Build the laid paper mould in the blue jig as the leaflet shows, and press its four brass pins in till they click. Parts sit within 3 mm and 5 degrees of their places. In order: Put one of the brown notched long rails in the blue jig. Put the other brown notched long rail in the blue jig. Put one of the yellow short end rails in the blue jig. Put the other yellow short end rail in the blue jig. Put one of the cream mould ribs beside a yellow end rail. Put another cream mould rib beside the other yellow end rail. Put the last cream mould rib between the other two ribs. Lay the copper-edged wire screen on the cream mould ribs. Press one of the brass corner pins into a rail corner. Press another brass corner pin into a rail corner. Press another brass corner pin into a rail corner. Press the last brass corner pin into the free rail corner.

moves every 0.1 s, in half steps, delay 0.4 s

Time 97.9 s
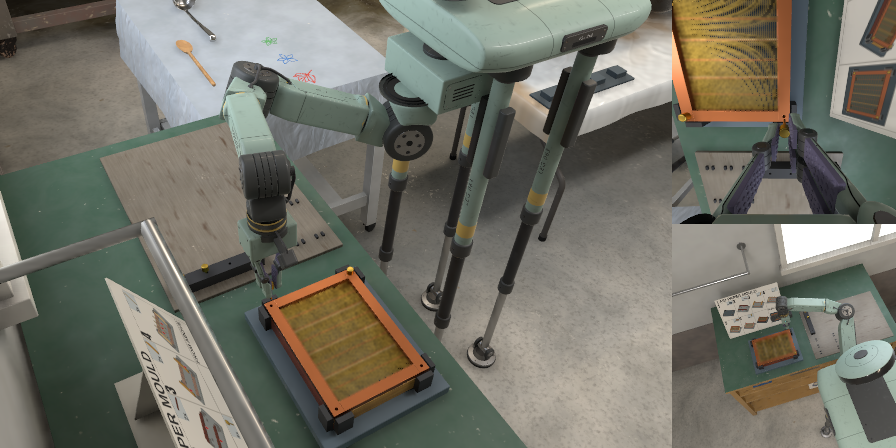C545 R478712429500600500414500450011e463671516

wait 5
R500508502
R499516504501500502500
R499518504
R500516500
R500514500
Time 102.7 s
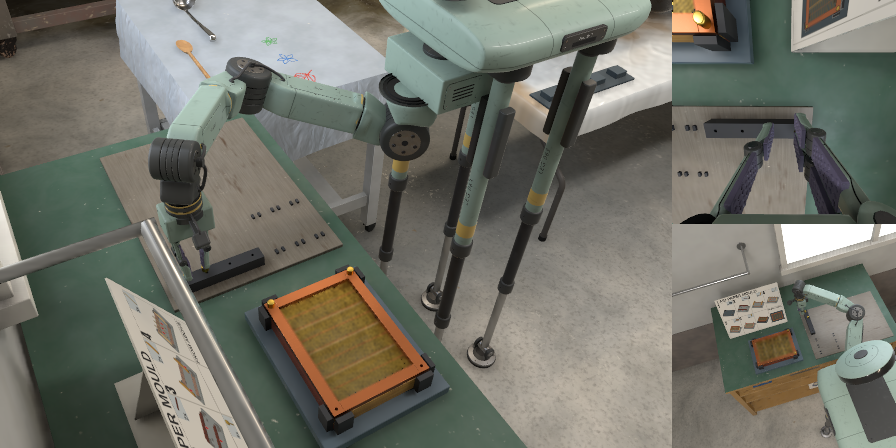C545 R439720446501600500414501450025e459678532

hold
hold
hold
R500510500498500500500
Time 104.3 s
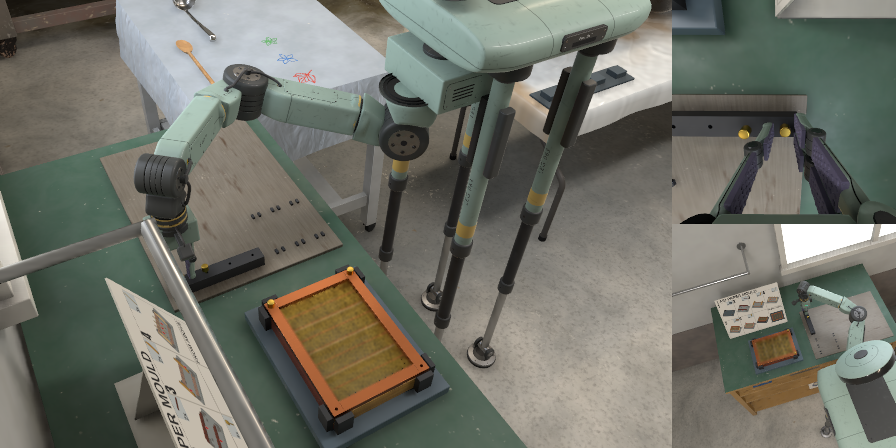C545 R433731449500600500414500450025e457684535

hold
hold
R500498500
R500482500
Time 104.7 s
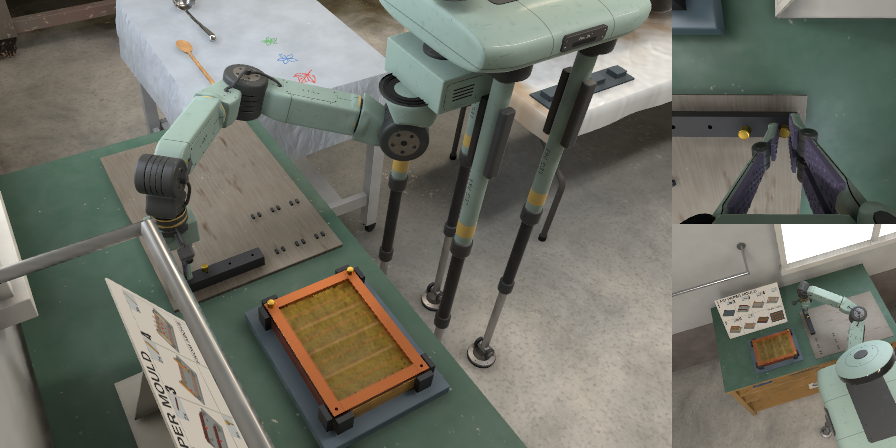C545 R433731449500600500414500450012e457684535

R500464500
R500440500
R502424499
R508420492
R517430484
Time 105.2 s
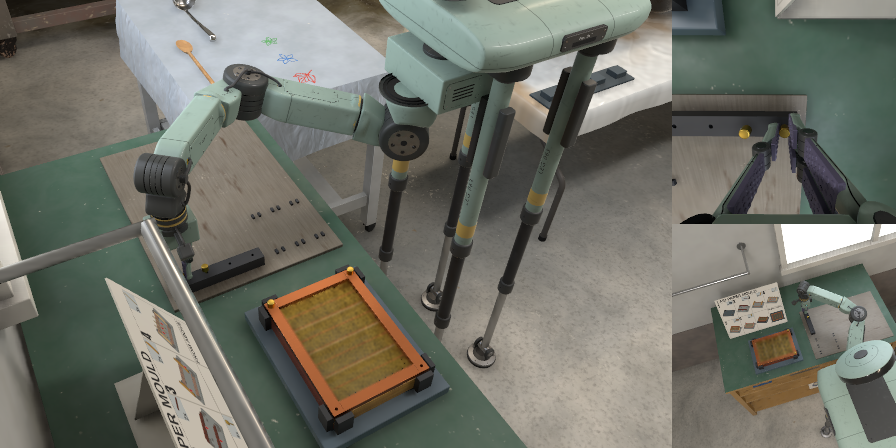C545 R433730449500600500414500450011e457683535

R538456464
R560480443
R577494425
R590500414
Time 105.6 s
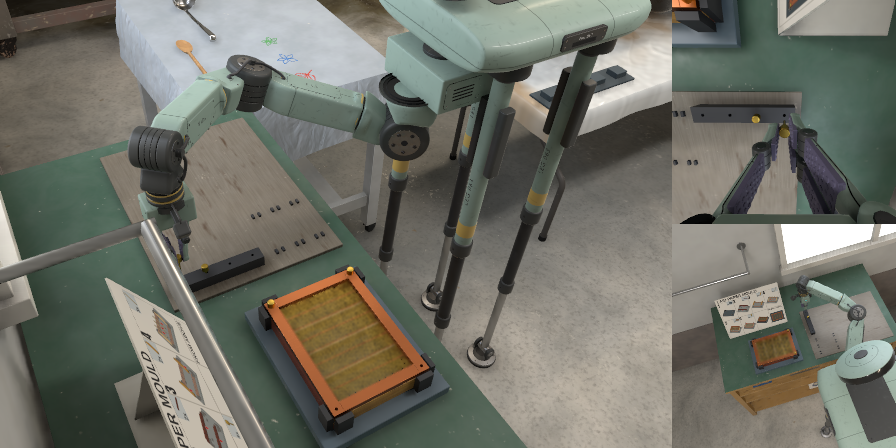C545 R434715448500600499414500450011e459676532

R595502409
R598500405
R598498405
R598500407
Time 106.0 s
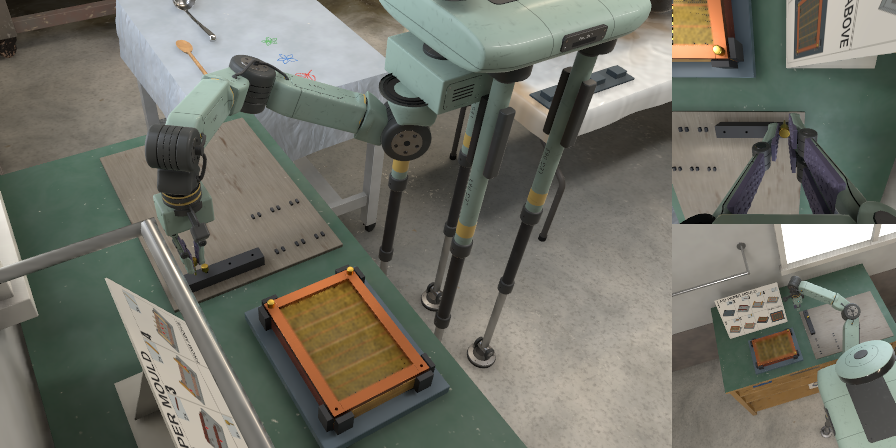C545 R443709439500600500414500450011e462672523

R593500410
R596500407
R596500407
R595502409
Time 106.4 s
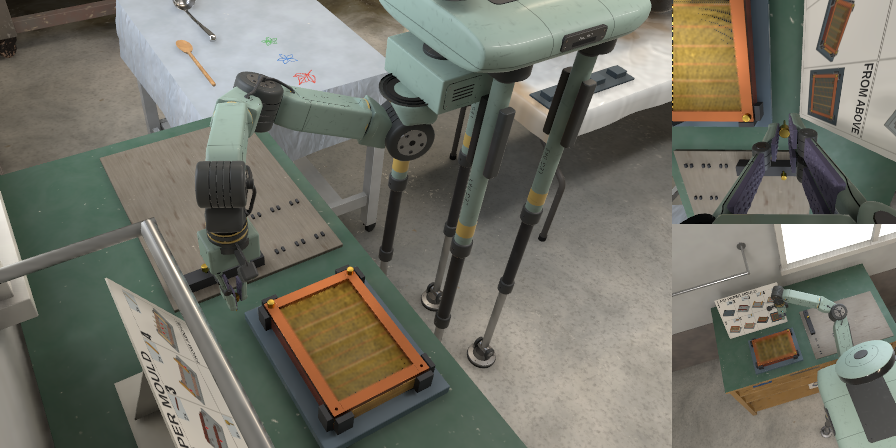C545 R464709420500600500414500450011e467671504

R593504412
R582506420
R566510436
R544514456
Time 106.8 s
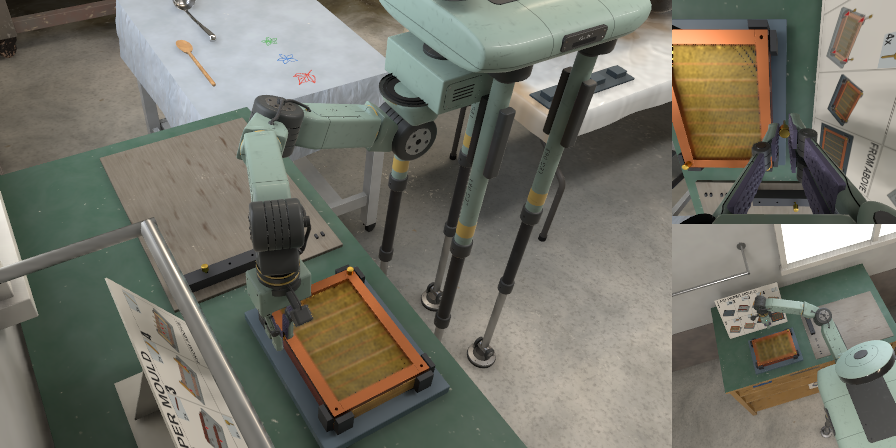C545 R487709398500600501414501450011e479671484

R520516476
R506514491
R500510498
hold
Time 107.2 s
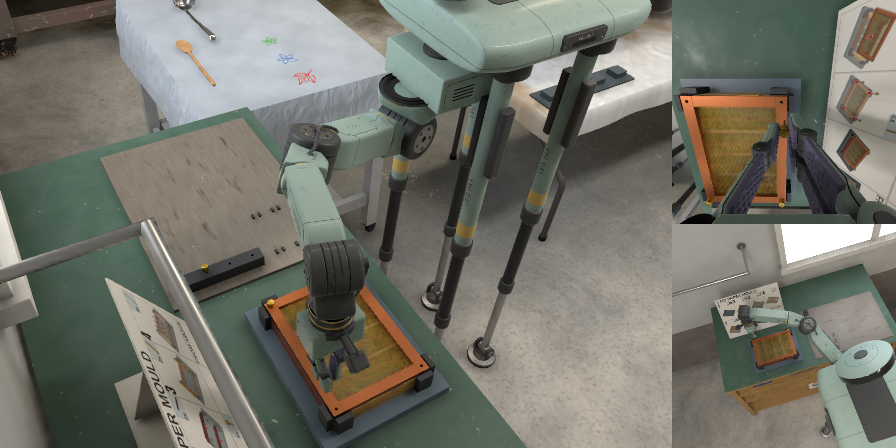C545 R504710382500600500414501450011e496672467

hold
hold
hold
hold
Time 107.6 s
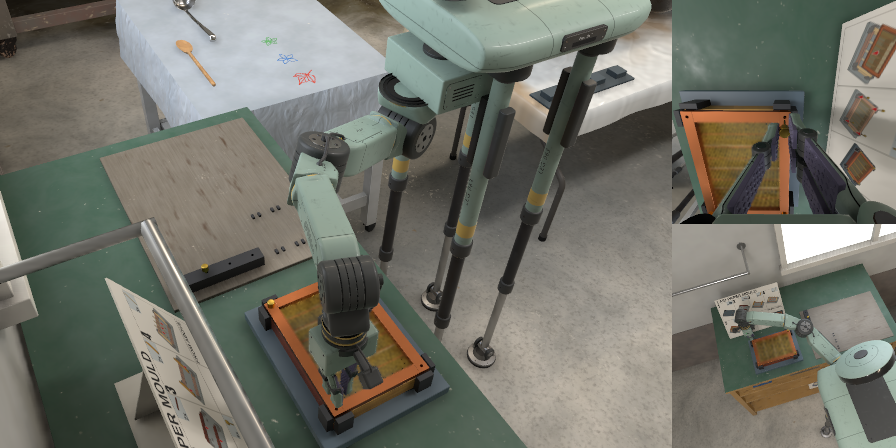C545 R509713378500600500414500450011e498674465

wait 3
R498500501498500500500
R497502503495500497500
R497508503
R500516502
R500518500
R500516500
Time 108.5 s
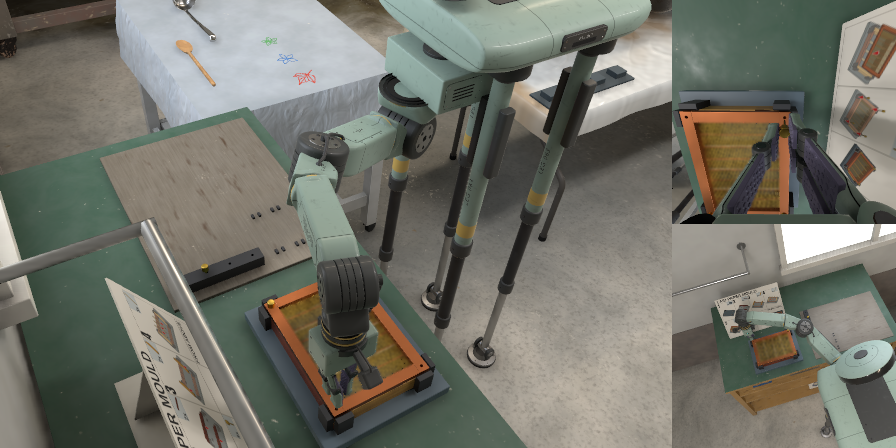C545 R508713378500600499414500450011e498674465

R500514500
R500514500
R500516500
R500522500
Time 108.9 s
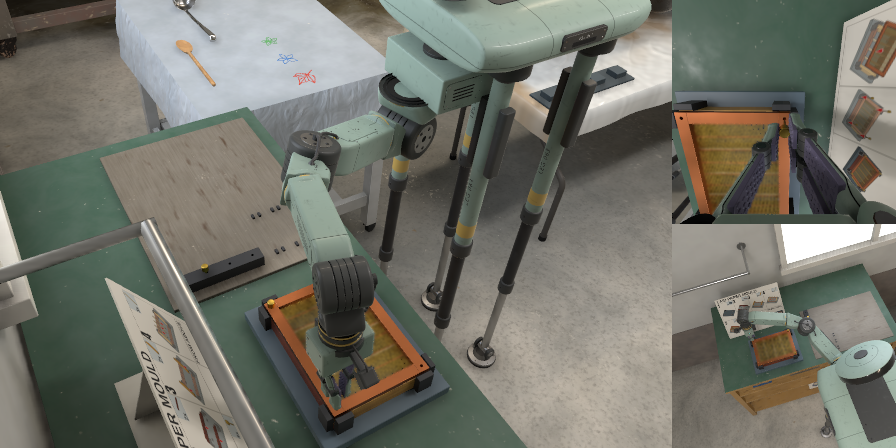C545 R508716378502600497414500450011e494675467

R500524500
R500524500
R500528500
R500528500500500500500
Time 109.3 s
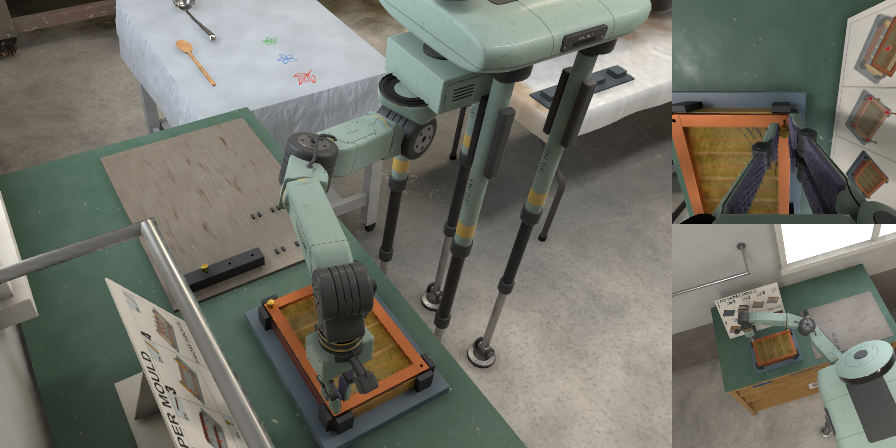C545 R508719378502600497414500450011e493677467

R500530500
R500526500
R500522500
hold
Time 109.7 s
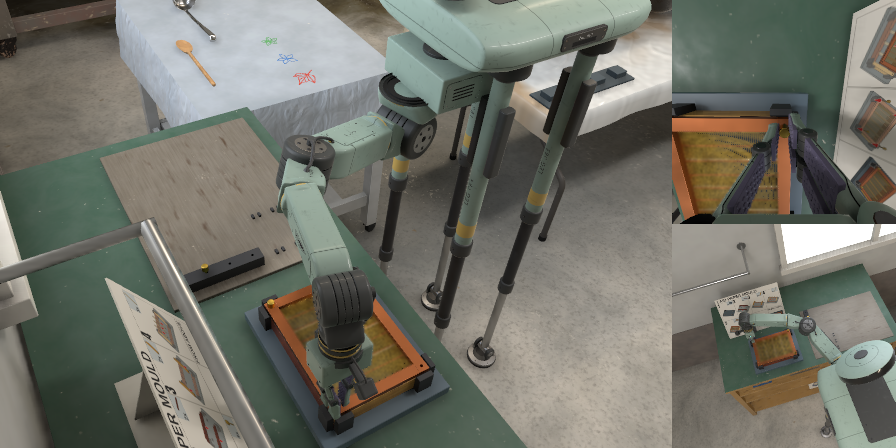C545 R508723378501600497414500450011e492678468

R500508500
R500502500
R500500500
hold
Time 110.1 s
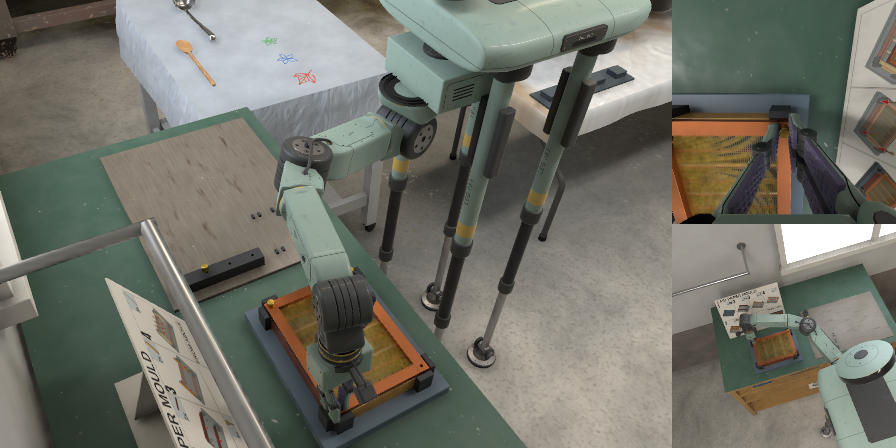C545 R508726378501600497414499450011e491680468

hold
R500500500500500500514
hold
hold
hold
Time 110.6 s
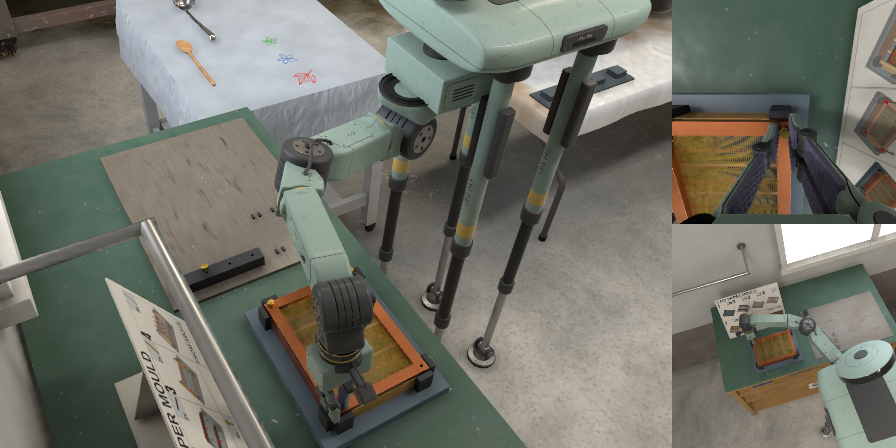C545 R508726378501600497414500450011e491680468

hold
hold
R500494500
R500480500
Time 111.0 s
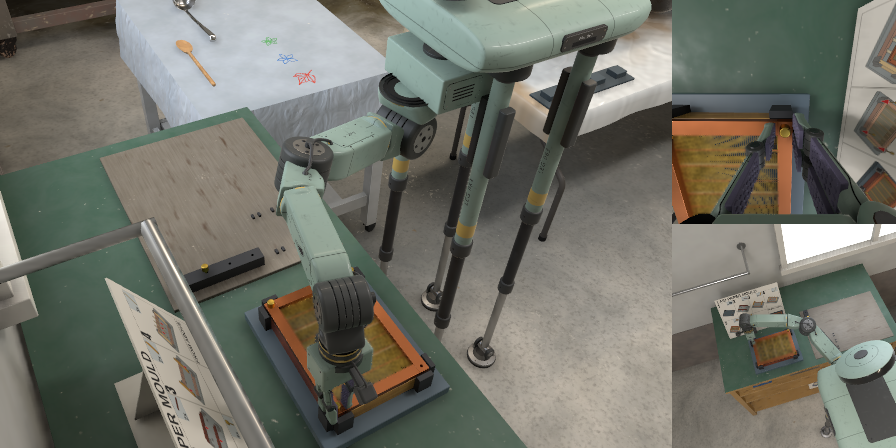C545 R508726378501600497414500450022e491679468

R497466505
R491464512
R474472529
R456488553
R438498575502500500500
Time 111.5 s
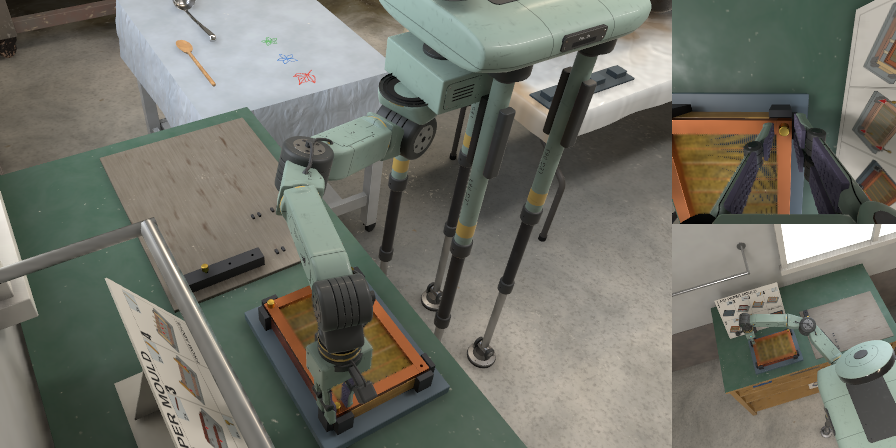C545 R508724378501600497414500450025e492679468

R425500590
R421498598
R419500599
R419500599
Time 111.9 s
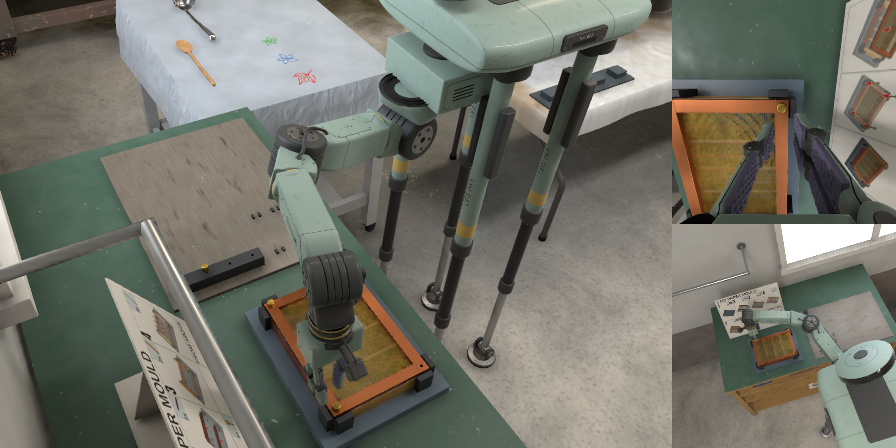C545 R503718385501600497414499450025e486675474

R417500601504500499500
R419500599e462508593
R417500599e468510595
R414500602502500500500e475506597
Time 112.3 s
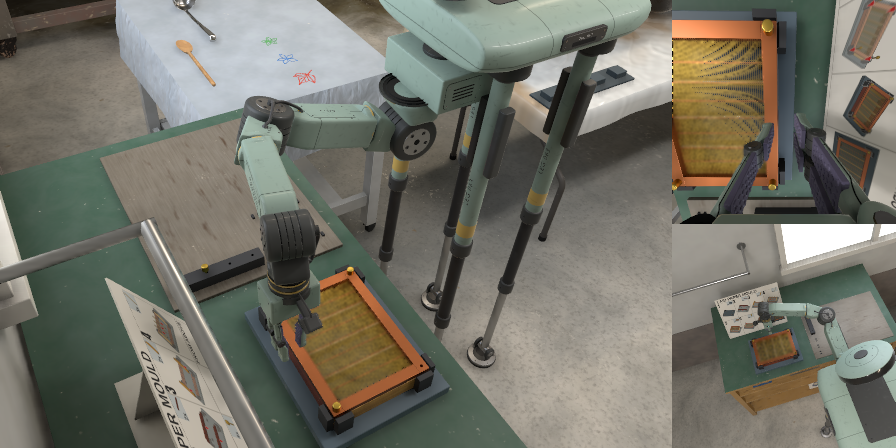C545 R486718405501600497414499449025e471674494

R419500601e483508593
R421502598504500501500
R425506592
R435510578
